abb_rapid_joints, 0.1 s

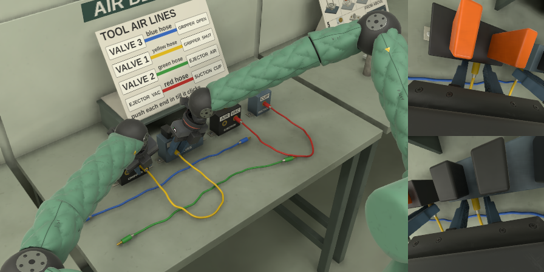R joints -56 143 46 103 103 -41 68, 859 -168 52, 35 23 -91, -14 -95 -29, 30. L joints 101 26 -102 92 -87 59 -120, 878 -45 53, 26 -31 -91, -14 -95 29, 30. Torso joints 530. Base. Camera 14 598 1038, 53 -56 -63, -73 -69 -1
T_ROB_R: MoveAbsJ [-55.7,143.4,45.6,103.0,102.5,-40.9,68.0], vmax, fine, tool0;
T_ROB_R: g_MoveTo 30.2;
T_ROB_L: MoveAbsJ [101.2,26.5,-102.2,92.2,-87.0,59.0,-119.5], vmax, fine, tool0;
T_ROB_L: g_MoveTo 30.2;
Set_torso [529.9];
Set_base [0.0,0.0,0.0];

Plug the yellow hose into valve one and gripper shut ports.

T_ROB_R: MoveAbsJ [-55.3,143.3,45.5,103.5,102.0,-40.8,68.6], vmax, fine, tool0;
T_ROB_R: g_MoveTo 31.8;
T_ROB_L: MoveAbsJ [101.5,26.8,-102.1,92.8,-87.4,58.9,-119.0], vmax, fine, tool0;
T_ROB_L: g_MoveTo 34.0;
Set_base [0.1,0.0,0.0];
